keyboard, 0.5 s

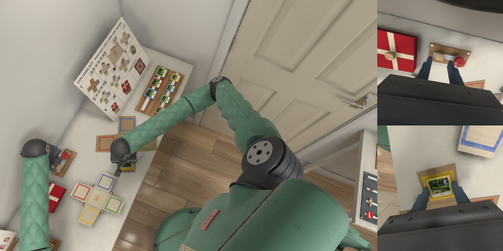R -147 1261 327, 0 100 0, -100 0 -7, 55. L -444 1204 291, 0 100 -1, 36 1 93, 38. Base. Camera 2076, 11 92 39, 99 -12 0

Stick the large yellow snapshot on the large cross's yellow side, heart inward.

R> f1 z15
